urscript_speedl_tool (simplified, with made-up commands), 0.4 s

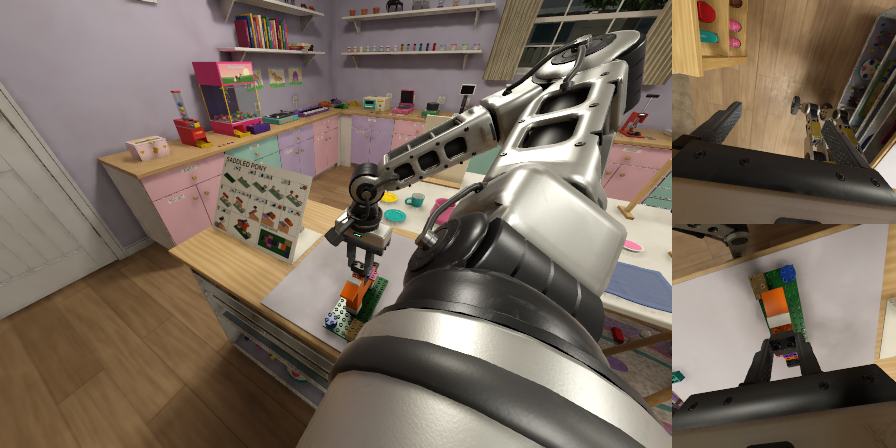R 55 386 370, -1 100 0, -85 -1 53, 30. L -473 182 -258, 0 100 0, 53 0 85, 110. Base. Head -58 36. Camera 559, 0 59 81, 100 0 0

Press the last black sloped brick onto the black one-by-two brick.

right: speedl(in_tool([0.005, -0.001, 0.002, 0.01, 0.00, -0.05]), a=5)
right: rq_move(208)
left: speedl(in_tool([0.000, 0.000, 0.000, 0.00, 0.00, 0.00]), a=5)
left: rq_move(0)
set_base([0.000, 0.000, 0.000])
set_head([0.00, 0.00])
